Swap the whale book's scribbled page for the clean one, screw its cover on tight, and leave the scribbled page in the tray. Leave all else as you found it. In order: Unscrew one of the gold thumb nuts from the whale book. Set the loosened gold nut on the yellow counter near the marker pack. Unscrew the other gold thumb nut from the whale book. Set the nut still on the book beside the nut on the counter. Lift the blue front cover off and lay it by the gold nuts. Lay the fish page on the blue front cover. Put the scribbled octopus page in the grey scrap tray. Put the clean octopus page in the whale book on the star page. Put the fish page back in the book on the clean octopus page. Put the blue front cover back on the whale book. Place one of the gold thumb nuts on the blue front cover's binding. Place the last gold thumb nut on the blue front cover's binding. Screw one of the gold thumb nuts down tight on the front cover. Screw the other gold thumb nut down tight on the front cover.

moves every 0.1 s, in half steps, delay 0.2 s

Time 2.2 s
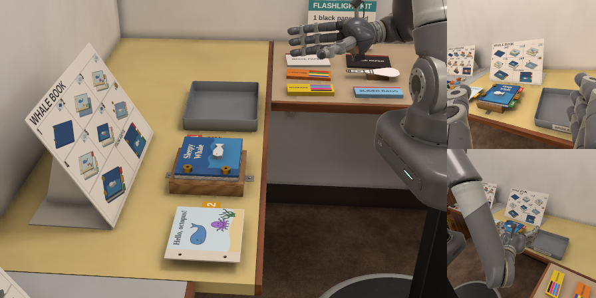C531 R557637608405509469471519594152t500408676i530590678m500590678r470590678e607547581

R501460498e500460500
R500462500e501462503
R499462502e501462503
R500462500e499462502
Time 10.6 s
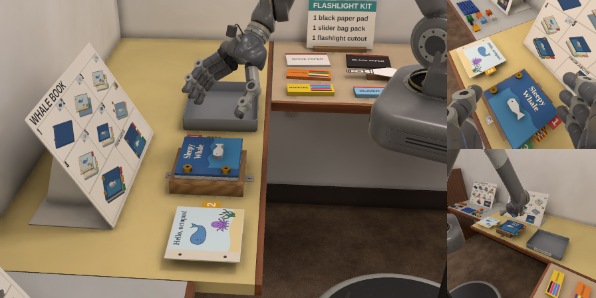C531 R498651558450565442424500565122t500426676i530572678m500572678r470572678e575522567

R490500458500490500500 B500500478
R491500461499492502500 B500500479
R491500461499492502500 B500500480
R489500460500492500500 B500500480
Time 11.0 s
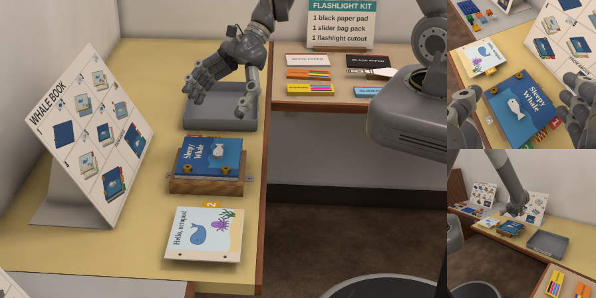C531 R498651557450565442424500565122t500426676i530572678m500572678r470572678e576522568

R491500461500492500500 B500500480
R492500464500492500500 B500500481
R491500465500492500500 B500500481
R491500465500492500500 B500500482
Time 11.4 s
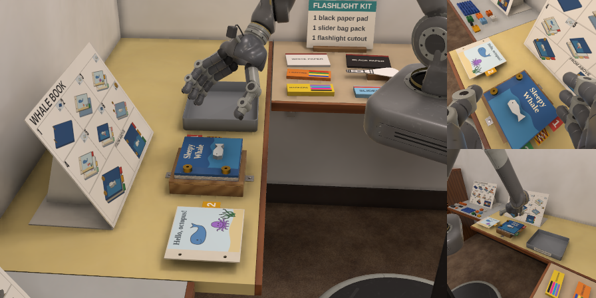C531 R498651557450564442424500565122t500426676i530572678m500572678r470572678e577522570

R491498465500492500500 B500500483
R493498466500492500500 B500500484
R492500468500492500500 B500500484
R493500471498494499500 B500500484
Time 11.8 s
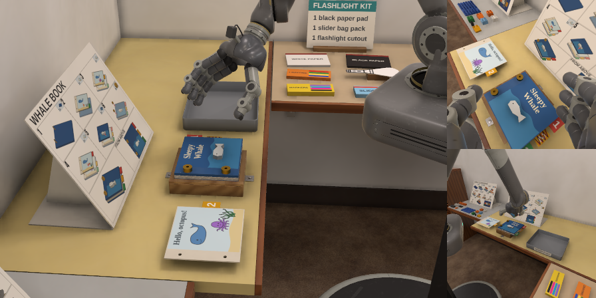C531 R498650556450564442424499565122t500426676i530572678m500572678r470572678e578522571

R492500473498494499500 B500500485
R492500473500494500500 B500500486
R492500473500494500500 B500500487
R494498473500494500500 B500500488
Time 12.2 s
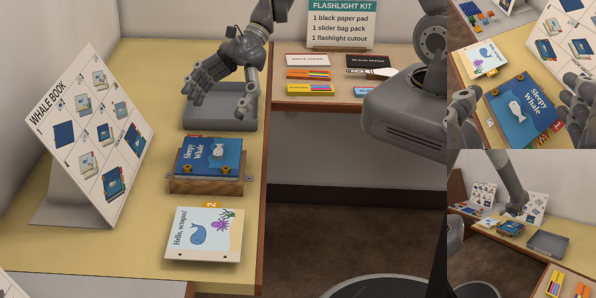C531 R498651556451564441423500564122t500426676i530572678m500572678r470572678e578522572

R495498476500494500500 B500500489
R494500478500494500500 B500500489
R494500480 B500500490
R496500481500496500500 B500500491
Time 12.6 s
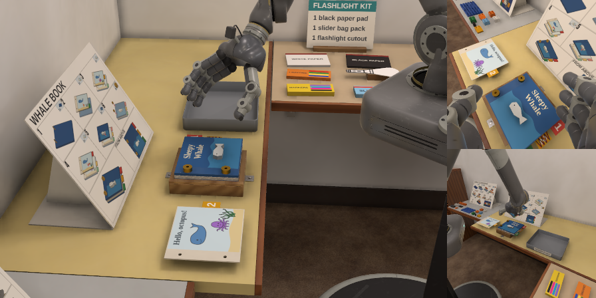C531 R498650555451564441423500564122t500426676i530572678m500572678r470572678e579522572

R497500481500496500500 B500500492
R497500483500496500500 B500500493
R496500485 B500500494
R497500488500498500500 B500500494
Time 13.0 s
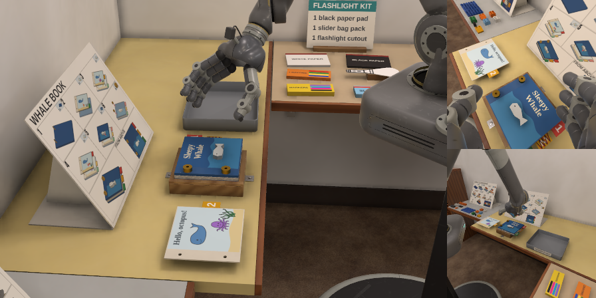C531 R498651554452564441423500563122t500426676i530572678m500572678r470572678e579522573

R499500488500496500500 B500500495
R498498490 B500500496
R498498490 B500500497
R499500493
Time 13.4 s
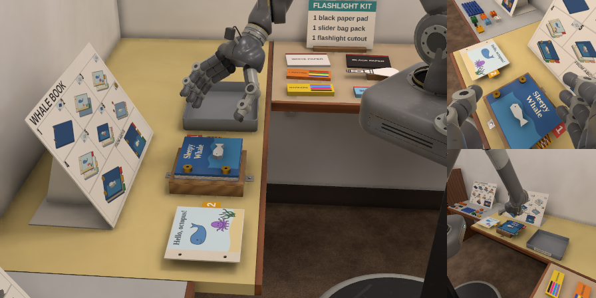C531 R497651554452564440422500563122t500426676i530572678m500572678r470572678e579523573

R498500495500498500500 B500500499
R501500503500500500500
R504500500 B502500497
R509500489 B506500493
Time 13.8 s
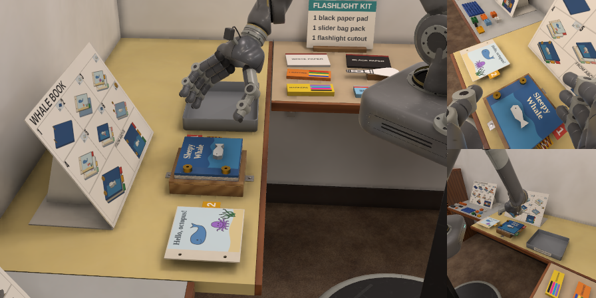C531 R497650553452564440422500563122t500426676i530572678m500572678r470572678e579523573

R509500480500498500500 B509500489
R510500474500496500500 B511500486
R513500466500496500500 B512500484
R513500460500494500500 B513500483
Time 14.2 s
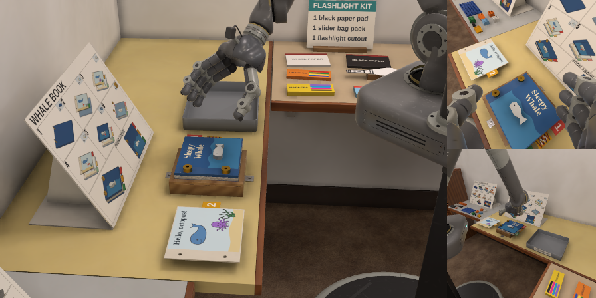C531 R498650555451564441424500564122t500426676i530572678m500572678r470572678e579522574

R512500457500494500500 B514500482
R510500457500494500500 B513500482
R508500458500494500500 B512500484
R507500459500494500500 B510500487
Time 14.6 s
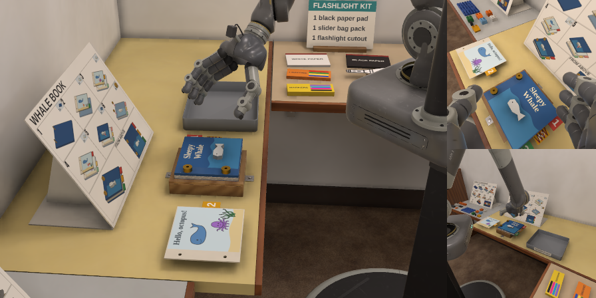C531 R498651557450564442424500566122t500426676i530572678m500572678r470572678e578520579

R505500465500494500500 B508500490
R501500472 B505500494
R500498480500496500500
R498498486
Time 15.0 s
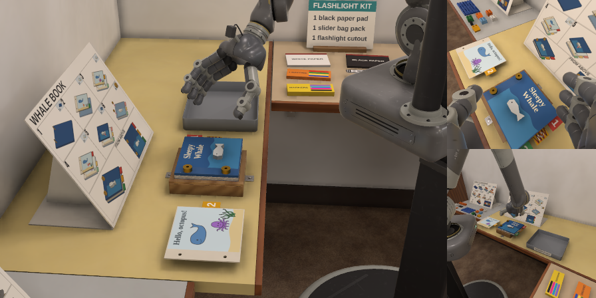C531 R498651557450564442424500565122t500426676i530572678m500572678r470572678e577519582

R498500490500498500500
R500500496
R501500498
hold
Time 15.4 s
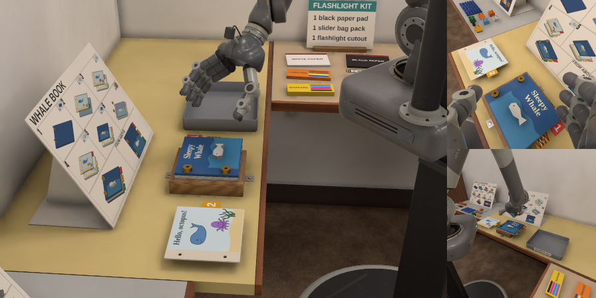C531 R497651555451565441423500564122t500426676i530572678m500572678r470572678e576519581

hold
hold
R495506496502512481500t500507500i500495500m500495500r500495500
R491512490504526462500t500514500i500488500m500488500r500488500
R490512487507530459500i500488500m500488500r500488500
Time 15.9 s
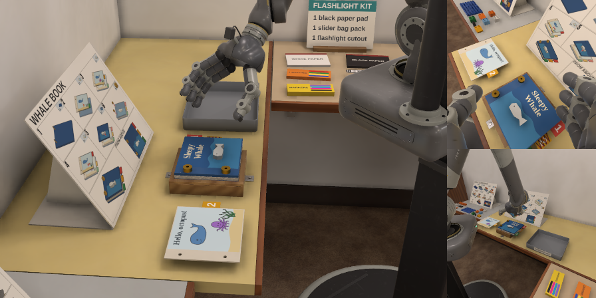C531 R497651554451565441423500564122t500426676i530572678m500572678r470572678e576519581

R491512490507530464500t500508500i500488500m500488500r500488500
R492512494506530466500t500504500i500489500m500489500r500489500
R491512491508530466500t500503500i500495500m500495500r500495500
R490512489510530467500t500506500i500495500m500495500r500495500
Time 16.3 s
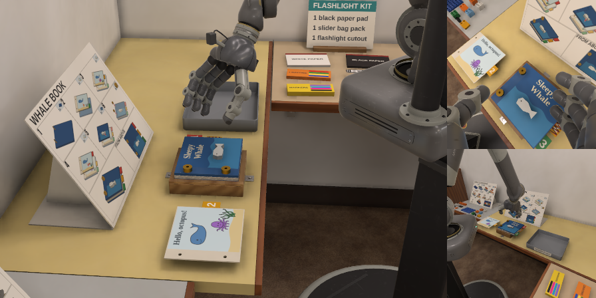C531 R496654552461579453441517579097t500438676i530559678m500559678r470559678e575516570

R489510491511532470500t500508500
R491512491512534473500t500503500i500495500m500495500r500495500
R491512490512534473500i500498500m500498500r500498500
R491512490514534473500t500504500i500498500m500498500r500498500
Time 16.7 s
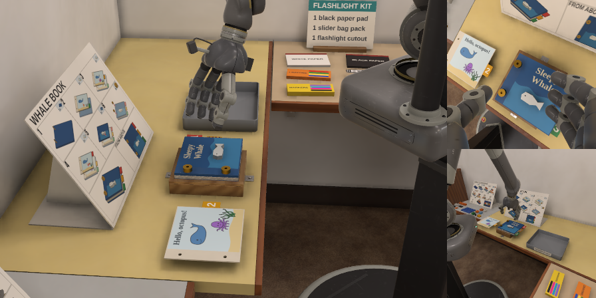C531 R494657551472590467466523591086t500443676i530552678m500552678r470552678e571516560

R491514490516536474500t500512499i500494500m500494500r500494500
R491514490516538474500t500500499i500501500m500501500r500501500
R490516487518540475500t500499500i500502500m500502500r500502500
R490518487522542475500t500497500
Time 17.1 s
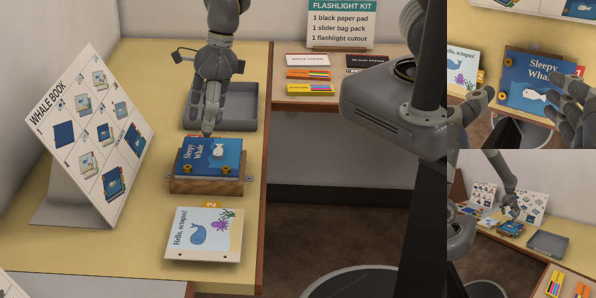C531 R492660549486598484500516599074t500450676i530547678m500547678r470547678e563518544

R491514490520536480500
R495506496510518491500
hold
hold
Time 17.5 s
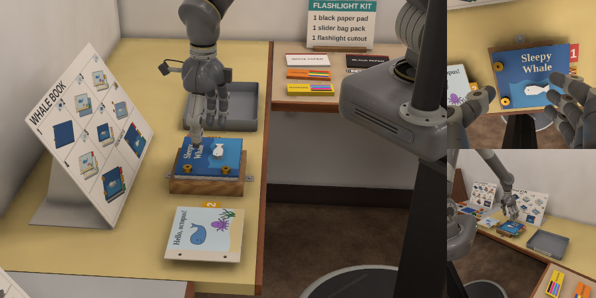C531 R490663547499600499527502596079t500447676i530550678m500550678r470550678e558523533

R501500498500500500500
hold
hold
R511508490500528500500t500508500i500492500m500492500r500492500
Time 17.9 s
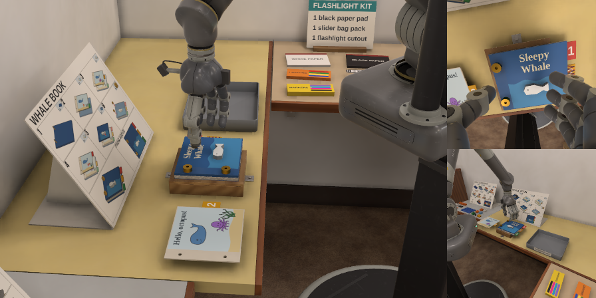C531 R490663547500600500529500596079t500447676i530550678m500550678r470550678e558523532

R520514478500556500500t500512500i500488500m500488500r500488500
R525514474500564500500t500512500i500488500m500488500r500488500
R524514476500564500500t500512500i500488500m500488500r500488500
R524516476500564500500t500512500i500488500m500488500r500488500
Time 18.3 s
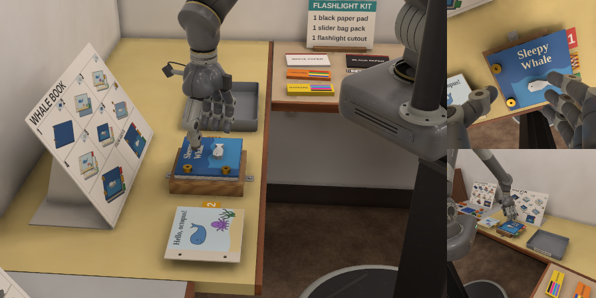C531 R492665544500600500549500587068t500453676i530545678m500545678r470545678e558523528

R524514476500564500500t500512500i500488500m500488500r500488500
R524514476501564498500t500501500i500499500m500499500r500499500
R524514476501564498500t500507498i500497499m500497499r500497499
R524516476500564500500t500504500i500496500m500496500r500496500
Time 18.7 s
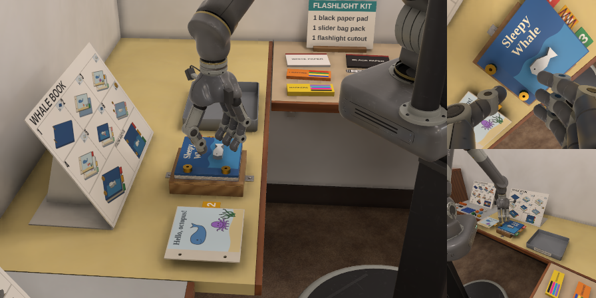C531 R498668539500600500585500553041t500466676i530530678m500530678r470530678e560524521

R523514477500558500500i500495500m500495500r500495500
R515508487500534500500t500503500
R504502495500512500500t500508498i500496499m500496499r500496499
Rt500502500i500499500m500499500r500499500
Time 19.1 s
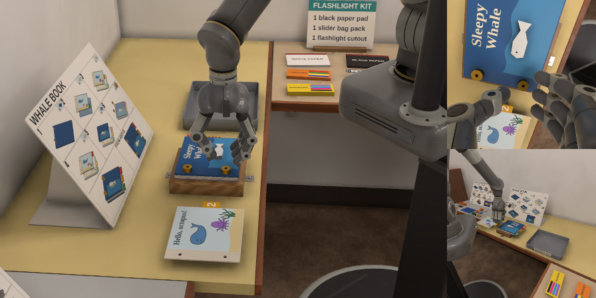C531 R503671533500600500600500507032t500471676i530526678m500526678r470526678e562526513

Rt500505499i500497500m500497500r500497500
R500502500t500498501i500501500m500501500r500501500
R499518502i500501500m500501500r500501500
R501534503
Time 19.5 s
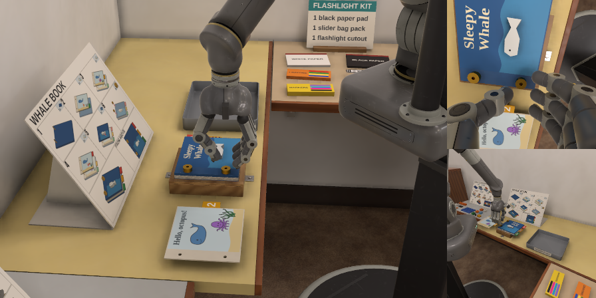C531 R504672533500600500600500501025t500475675i530524678m500524678r470524678e562526512

R501536503
R502526501
R500512500
hold
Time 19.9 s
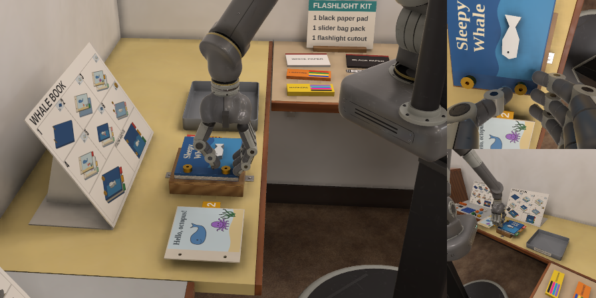C531 R504678533500600500600500502027t500474676i530524678m500524678r470524678e558529511

hold
Rt500503500i500497500m500497500r500497500
Rt500504500i500496500m500496500r500496500
Rt500504500i500496500m500496500r500496500
Rt500504500i500496500m500496500r500496500
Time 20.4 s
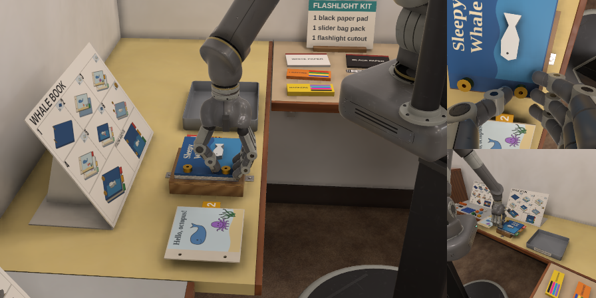C531 R504679533500600500600500502024t500475676i530523678m500523678r470523678e557530511

Rt500501500i500501500m500501500r500501500
Rt500503499i500499500m500499500r500499500
Rt500506498i500498499m500498499r500498499
Rt500508497i500496499m500496499r500496499
R502500501i500497499m500497499r500497499
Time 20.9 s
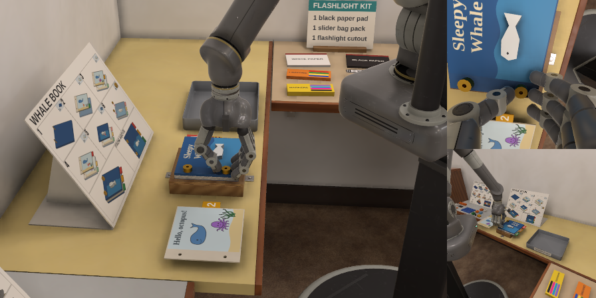C531 R504679533500600500600500502019t500478676i530520678m500520678r470520678e557530511

Ri500497500m500496499r500497500
Rt500502499i500500501m500498499r500500501
Rt500502500m500498500
Ri500501500r500501500
hold
Rt500504499m500497499
R502500501500492500500
R502500501500450500500i500499500
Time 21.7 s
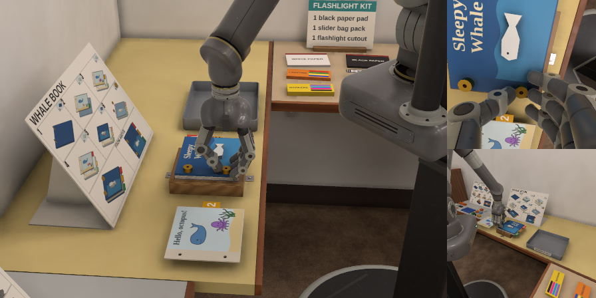C531 R504679533500600500600500502017t500480675i530518677m500520678r470517677e557530511

R501500503500416500500r500499500
R500500500500438500500m500498500
hold
hold
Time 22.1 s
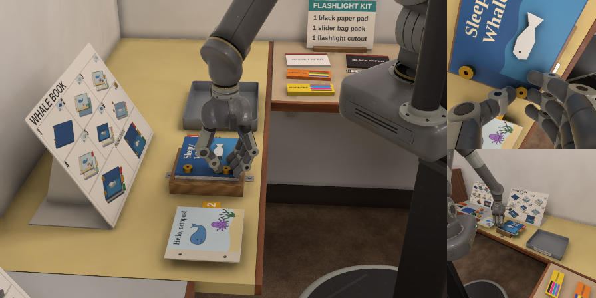C531 R503679534500600500591500541015t500480675i530517677m500519677r470517677e556528517

Rm500497499
R502502501500492500500
R502502501500450500500
R500500500500416500500
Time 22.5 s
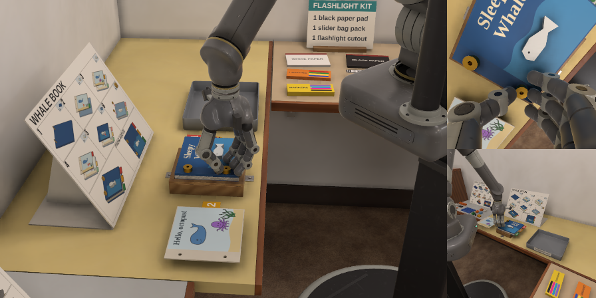C531 R503679533500600500589500545015t500480675i530517677m500519678r470517677e556528517

R500500500500438500500
hold
hold
hold
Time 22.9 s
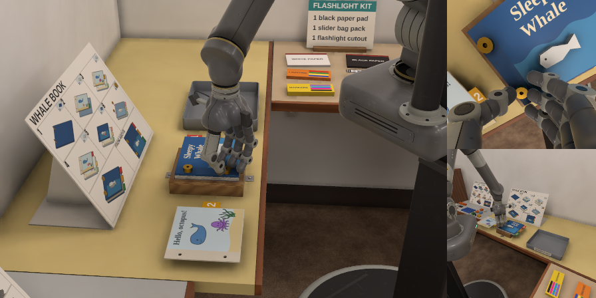C531 R503679533500600500563500578015t500480675i530517677m500519678r470517677e556527522

R501502503500452500500
R499502502500402500500
R499500502499388497500
R499500502501386498500
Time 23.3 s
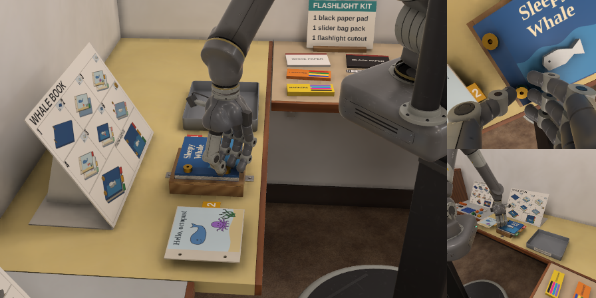C531 R503679533500600500549500587015t500481675i530517677m500519678r470517677e556526524

R497502501500386500500
R499500502498386499500
R497500501498386499500
R497502501499388502500
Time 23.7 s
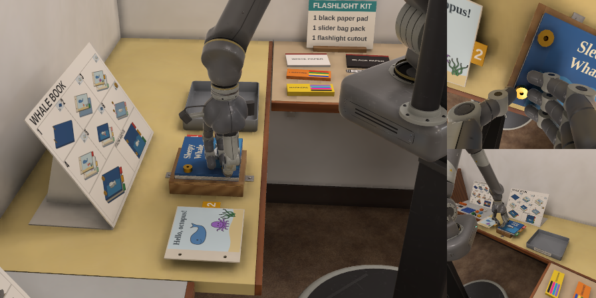C531 R503679533500600500454500589015t500480675i530517677m500519678r470517677e554525536

R498502499499388502500
R498502499500386500500
R496502498500386500500
R496502498500388500500
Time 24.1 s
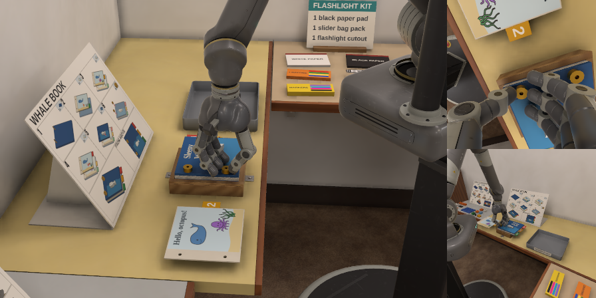C531 R503679533500600500402500522015t500480675i530517677m500519678r470517677e553525544

R498502499500388500500
R498502499498388499500
R498502499498386499500
R498502499500386500500
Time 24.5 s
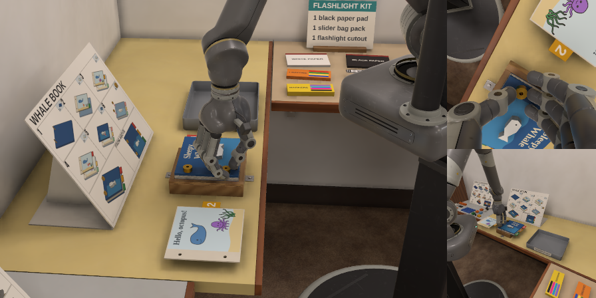C531 R503679533500600500421500439015t500480675i530517677m500519678r470517677e552526554

R499502497500388500500
R499502497500388500500
R501502498500388500500
R501502498498390499500t500503499e496512533
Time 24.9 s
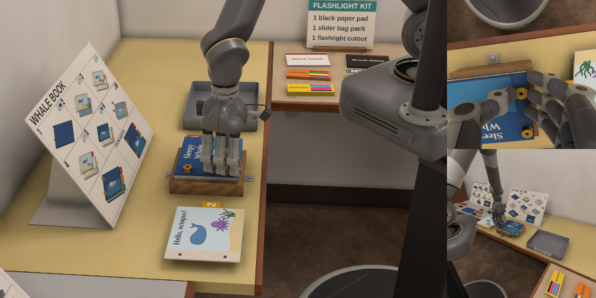C531 R503679533500600500486500401015t500480675i530517677m500519678r470517677e551528560

R501502498498392499500t500501500m500499500
R501502498500396500500t500499500i500501500m500501500r500501500
R503502499500430500500t500498500i500502500m500502500r500502500
R501502498500474500500t500497500i500503500m500503500r500503500
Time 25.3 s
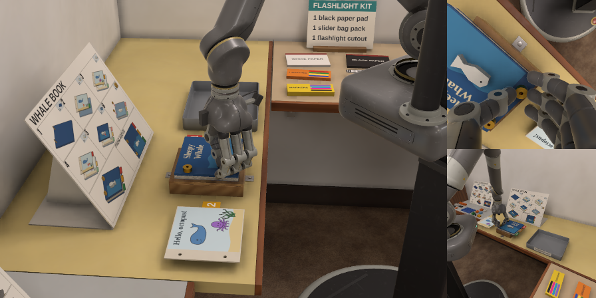C531 R503679533500600500573500432016t500480675i530517677m500519678r470517677e550531570

Rt500498500
Rm500501500
R502500501498504499500
R502500501498538499500
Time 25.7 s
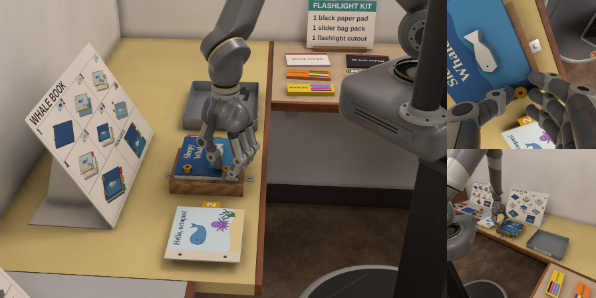C531 R503679533500600501586500449021t500477675i530519677m500521678r470519677e550532571

R500498500500582500500
R498496499502604501500
R498496499500608500500
R498500499500610500500i500501500r500501500
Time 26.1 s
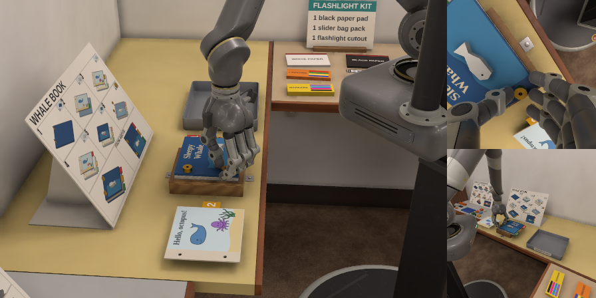C531 R504679533500600500558500418022t500476675i530520677m500522678r470520677e551529566

R499500502500612500500i500502500r500502500
R500500500500612500500t500499500m500501500
R500498500500612500500
R497498501500612500500i500501501r500501501
